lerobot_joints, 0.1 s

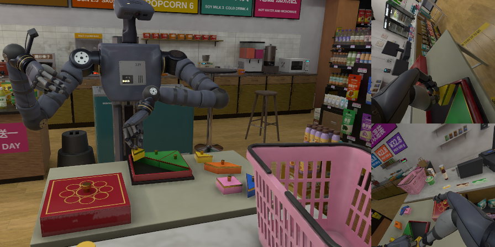R joints 28 36 24 118 80 -97 56, 480 -282 343, 7 86 -50, 99 -13 -9, 96, tips 15 -12 123, 23 106 124, 6 106 125, -10 40 66, -21 39 59. L joints 62 25 -83 120 35 -68 14, 440 -44 93, 36 11 -93, -28 96 1, 5, tips 16 -34 124, 24 -54 125, 6 -55 125, -10 -43 56, -22 -42 51. Torso joints 648. Base. Camera 1569 -222 482, -92 31 -25, 32 95 2
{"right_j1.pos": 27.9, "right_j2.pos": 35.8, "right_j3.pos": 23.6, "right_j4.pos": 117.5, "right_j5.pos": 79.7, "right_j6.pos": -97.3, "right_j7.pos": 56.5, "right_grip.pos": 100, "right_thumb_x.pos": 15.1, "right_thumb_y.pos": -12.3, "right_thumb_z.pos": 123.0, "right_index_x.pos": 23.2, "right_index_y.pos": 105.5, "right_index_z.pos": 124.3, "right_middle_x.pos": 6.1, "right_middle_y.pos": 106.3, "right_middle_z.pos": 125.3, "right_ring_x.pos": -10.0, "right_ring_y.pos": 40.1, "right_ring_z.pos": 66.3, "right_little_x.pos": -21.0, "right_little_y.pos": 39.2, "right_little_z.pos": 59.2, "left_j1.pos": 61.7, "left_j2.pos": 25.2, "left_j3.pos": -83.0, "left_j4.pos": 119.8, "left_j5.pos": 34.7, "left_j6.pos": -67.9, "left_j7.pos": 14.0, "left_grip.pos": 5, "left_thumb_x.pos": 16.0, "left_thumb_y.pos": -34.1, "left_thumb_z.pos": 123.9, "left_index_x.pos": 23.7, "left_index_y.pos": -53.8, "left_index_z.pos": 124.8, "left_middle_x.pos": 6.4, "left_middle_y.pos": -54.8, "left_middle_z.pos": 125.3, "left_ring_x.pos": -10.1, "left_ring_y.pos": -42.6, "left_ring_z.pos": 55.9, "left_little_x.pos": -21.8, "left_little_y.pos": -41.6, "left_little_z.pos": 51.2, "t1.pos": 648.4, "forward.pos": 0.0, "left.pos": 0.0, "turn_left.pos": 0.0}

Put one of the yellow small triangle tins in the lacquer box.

{"right_j1.pos": 27.9, "right_j2.pos": 35.8, "right_j3.pos": 23.6, "right_j4.pos": 117.5, "right_j5.pos": 79.7, "right_j6.pos": -97.3, "right_j7.pos": 56.5, "right_grip.pos": 100, "right_thumb_x.pos": 14.9, "right_thumb_y.pos": -12.0, "right_thumb_z.pos": 123.1, "right_index_x.pos": 23.1, "right_index_y.pos": 105.6, "right_index_z.pos": 124.2, "right_middle_x.pos": 6.0, "right_middle_y.pos": 106.3, "right_middle_z.pos": 125.3, "right_ring_x.pos": -10.2, "right_ring_y.pos": 39.4, "right_ring_z.pos": 66.7, "right_little_x.pos": -20.8, "right_little_y.pos": 39.2, "right_little_z.pos": 59.1, "left_j1.pos": 61.5, "left_j2.pos": 25.0, "left_j3.pos": -83.2, "left_j4.pos": 119.5, "left_j5.pos": 34.4, "left_j6.pos": -67.9, "left_j7.pos": 14.0, "left_grip.pos": 0, "left_thumb_x.pos": 15.9, "left_thumb_y.pos": -49.7, "left_thumb_z.pos": 118.1, "left_index_x.pos": 22.3, "left_index_y.pos": -48.4, "left_index_z.pos": 121.9, "left_middle_x.pos": 5.6, "left_middle_y.pos": -45.2, "left_middle_z.pos": 120.4, "left_ring_x.pos": -10.3, "left_ring_y.pos": -42.8, "left_ring_z.pos": 55.5, "left_little_x.pos": -21.4, "left_little_y.pos": -41.6, "left_little_z.pos": 51.3, "t1.pos": 648.4, "forward.pos": 0.0, "left.pos": 0.0, "turn_left.pos": 0.0}
